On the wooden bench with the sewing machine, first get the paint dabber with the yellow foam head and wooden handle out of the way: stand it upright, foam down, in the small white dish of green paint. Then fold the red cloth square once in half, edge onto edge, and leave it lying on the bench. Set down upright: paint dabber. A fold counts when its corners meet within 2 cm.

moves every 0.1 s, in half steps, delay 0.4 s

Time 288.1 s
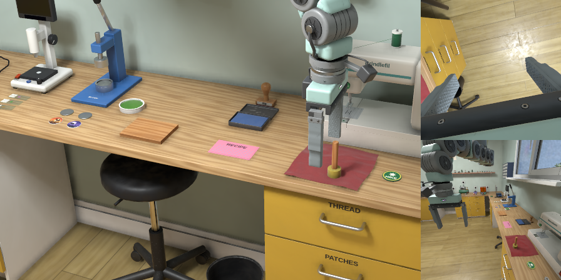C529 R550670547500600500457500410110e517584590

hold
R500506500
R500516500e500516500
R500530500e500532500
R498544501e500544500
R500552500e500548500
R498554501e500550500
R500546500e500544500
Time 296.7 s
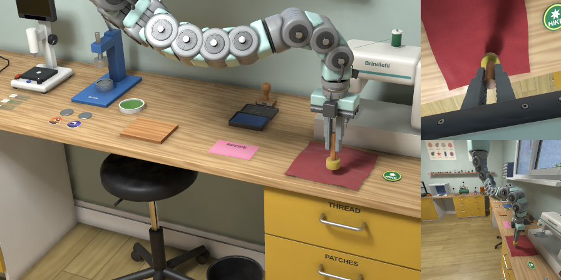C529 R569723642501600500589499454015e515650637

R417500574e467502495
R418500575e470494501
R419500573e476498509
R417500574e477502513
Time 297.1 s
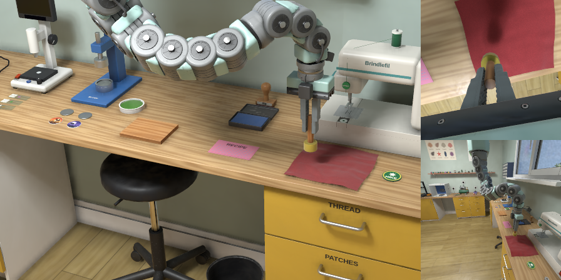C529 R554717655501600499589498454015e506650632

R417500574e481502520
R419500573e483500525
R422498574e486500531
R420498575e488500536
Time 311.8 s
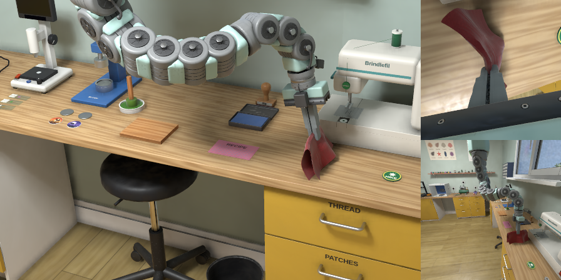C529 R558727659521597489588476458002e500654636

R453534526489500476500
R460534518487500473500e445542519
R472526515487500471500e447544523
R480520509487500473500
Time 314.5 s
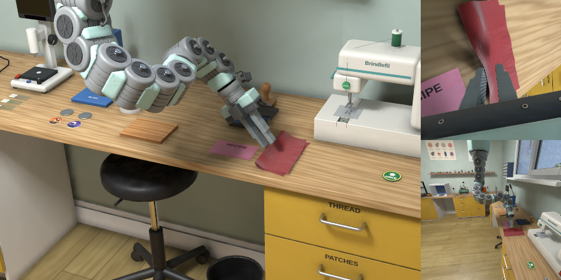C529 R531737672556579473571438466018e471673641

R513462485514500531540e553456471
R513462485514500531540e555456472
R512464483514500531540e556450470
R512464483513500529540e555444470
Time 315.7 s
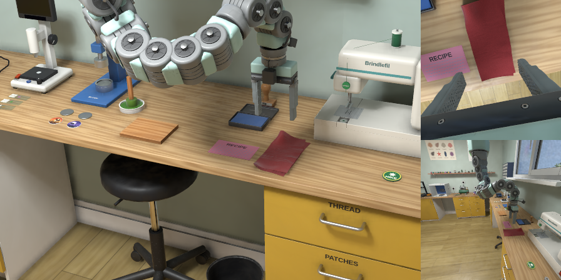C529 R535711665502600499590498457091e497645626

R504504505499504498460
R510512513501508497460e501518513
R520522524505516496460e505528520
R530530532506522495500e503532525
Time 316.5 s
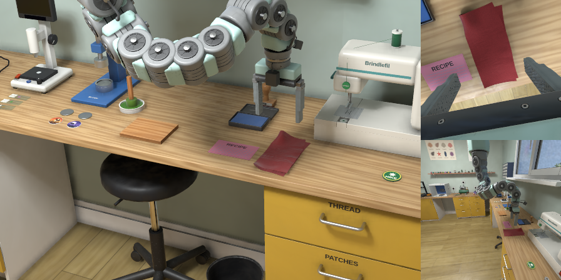C529 R538715668502600502586499449101e498647628

R544542548510532489500
R543542546510532489500
R538540540508528490500
R529538529505520491500
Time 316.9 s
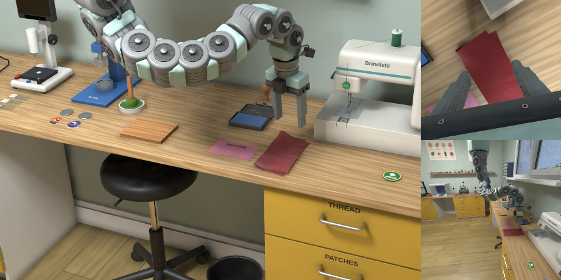C529 R547724678508599507571499430065e499654636

R517538518504512494500
R509540505502506495500
R504534500
R501528502
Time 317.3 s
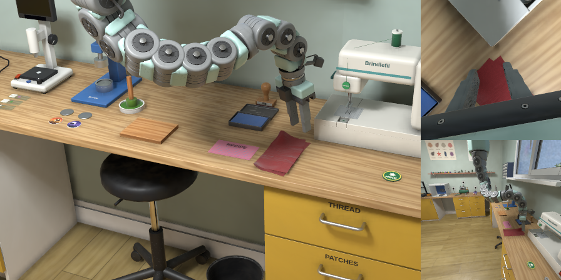C529 R555733687516598511555500416041e500661645

R500522500
R502516499500500500494
R503508501
R501504502500500500490
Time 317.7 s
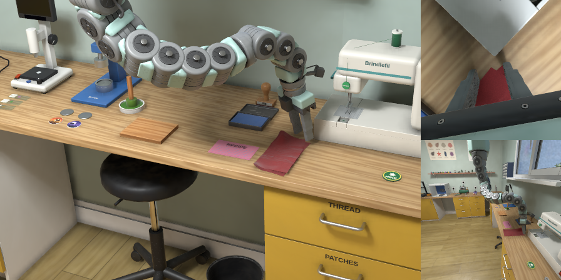C529 R556741689519598511552500414041e498665648

R500504500502500499490
R501504497502500499490
R502504495500500500490
R502504495501500502493
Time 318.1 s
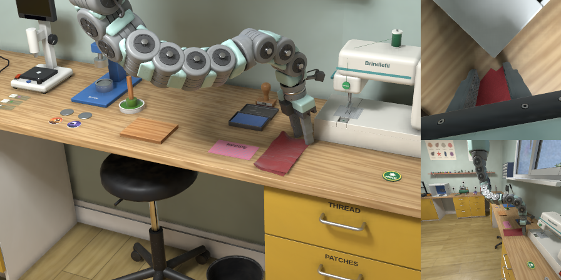C529 R557744689519598511552500414036e498667649

R502504495
R502504495500500500494
R502504495
R502504495
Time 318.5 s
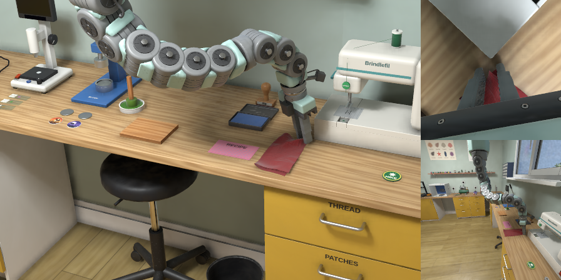C529 R557744688519598511552500414017e498667649

R503504492
R503504492
hold
R500504496500500500503
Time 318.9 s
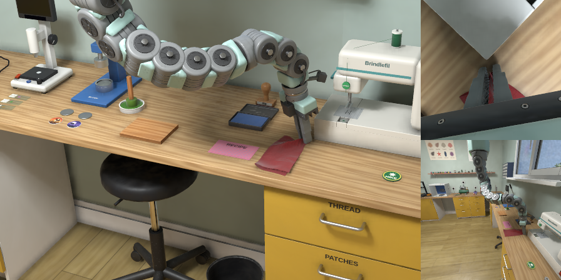C529 R558744687518598511552500414010e498667649

R501504497
R501502497
R499494498
R499482498
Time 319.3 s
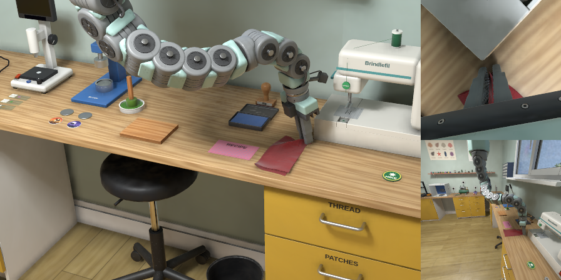C529 R558744686518598511552500414009e498667648

R502462499499500498497
R503450501e508468488
R500458500
R500470500501500502503
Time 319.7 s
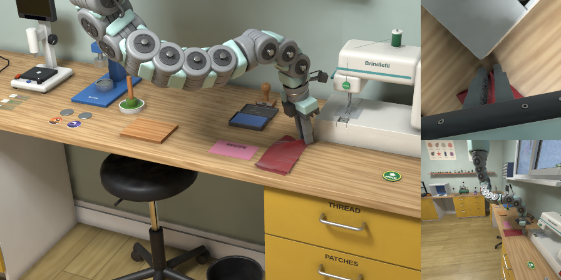C529 R558743686518598511552500414012e498666648

R498484501
hold
hold
hold
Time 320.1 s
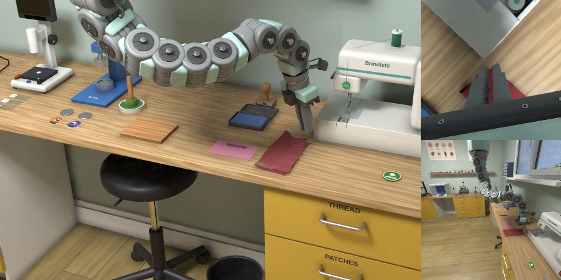C529 R558734685519598511551499414009e500661645

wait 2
R501502502500496500524
R501506506500490500500
R499512512498482501500
R498516514498478501500
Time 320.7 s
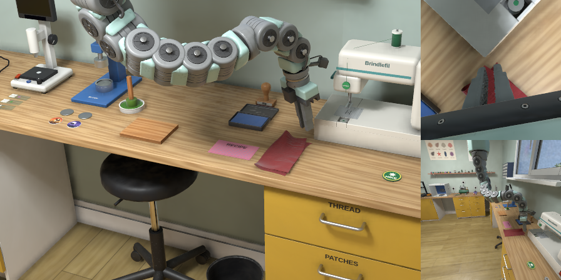C529 R558732686519598511552500414012e500660645

R500518513499478503500
R499522507499482503500
R500524504498488501500
R498526501
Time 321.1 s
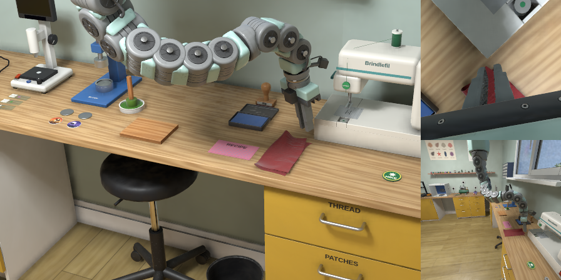C529 R558734687517598512558500418012e500661646

R500524500
R499522498
R500518500
R498516501500500500495
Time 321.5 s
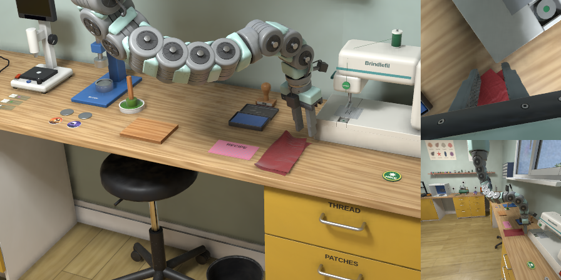C529 R558738689514598514568500427036e501663650

hold
R500504500500500500490
R501504497
R503504497499502498490
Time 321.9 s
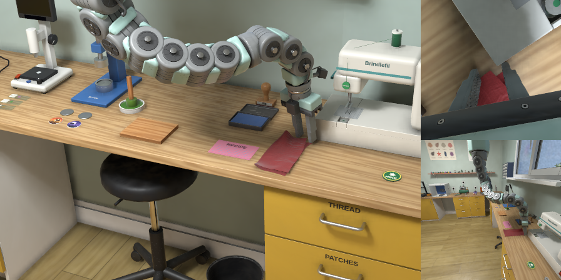C529 R558743689514598513569500427036e501665651

R504504494499502498492
R504504494500500500490
R505504491500500500497
R504504494500500500497
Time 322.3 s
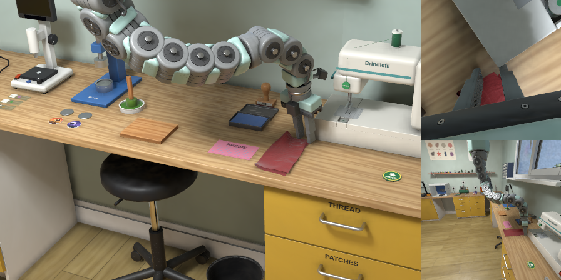C529 R558744689514598514569500427027e501666651

R504504494
R504504494
R504504494499500498500
R505504496
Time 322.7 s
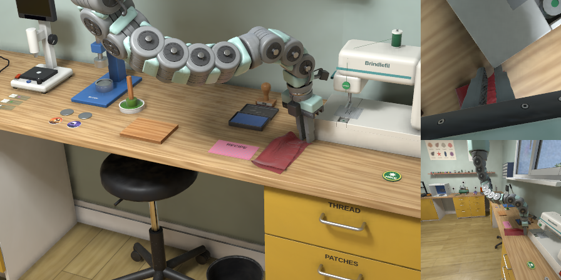C529 R559744688514598514568500427014e501666651

hold
hold
hold
hold
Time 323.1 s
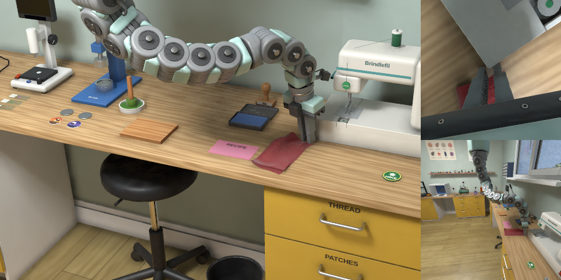C529 R560744687514598514569500427012e501665651

hold
R499498498
R499490498
R499478498
R500478500
hold
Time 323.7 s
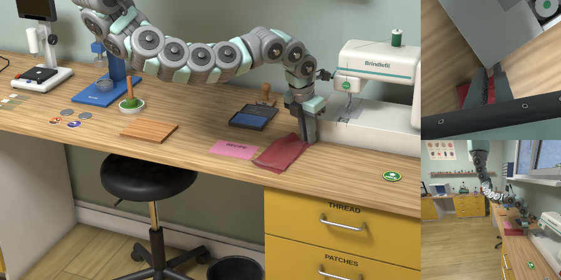C529 R560744687514598513568500427011e501665651

hold
R497486497
R495470494
R487450486498498501500
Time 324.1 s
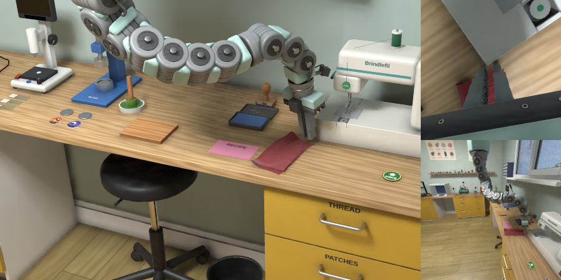C529 R560740687515598513569500427011e501664649

R477436480498492501540
R458436462494484505540
R443442449489476510540
R435446444486470513540
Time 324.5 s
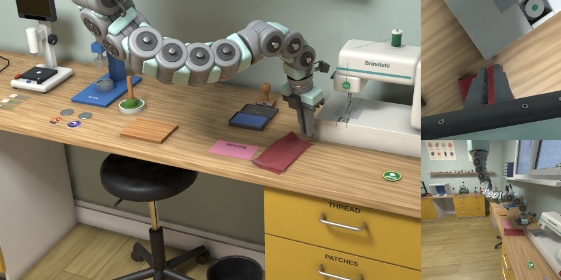C529 R559736686514598513569500427011e501663647

R431448442486470513540e493460452
R438454447488472512540e493460457
R446462455490476511540e494458463
R463472468493482510540e500462476
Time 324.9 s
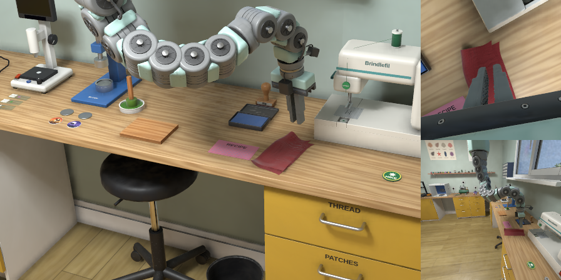C529 R549722677510599509578498437013e500656637

R477484478494490507540e501474488
R490492492496496506540
R495498498499498503540
R498500501500498500539
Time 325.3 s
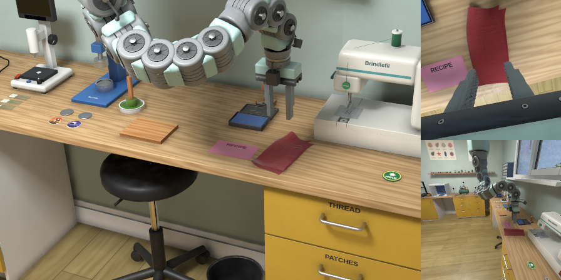C529 R538713668503600503588498452044e498648628

hold
hold
hold
hold
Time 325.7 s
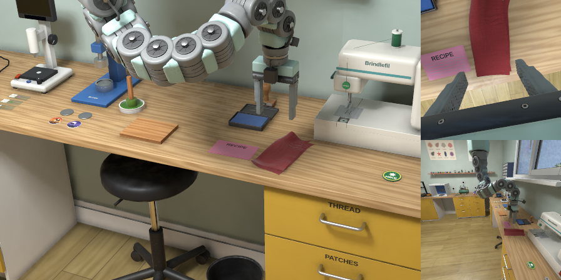C529 R535711665500600500590500456080e498644626

hold
hold
hold
hold
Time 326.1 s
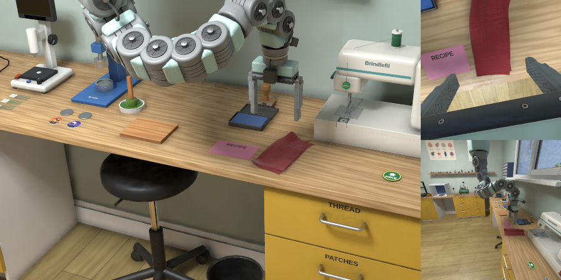C529 R535711665500600500590500457110e498644626

hold
hold
hold
hold
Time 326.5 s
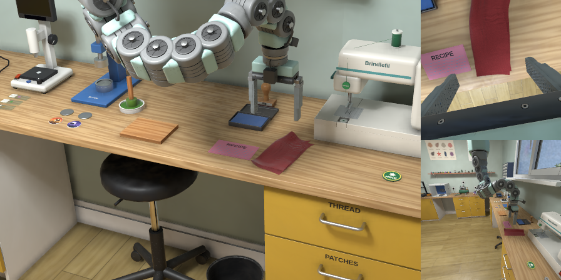C529 R535711665500600500590500457110e498644626

hold
hold
hold
hold
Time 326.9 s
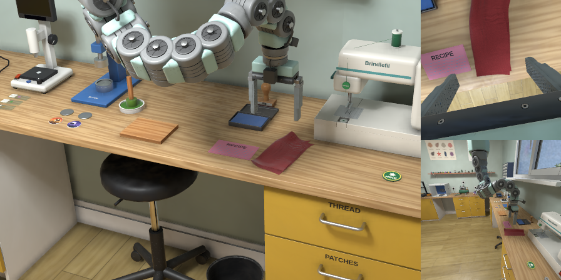C529 R535711665500600500590500457110e498644626

done
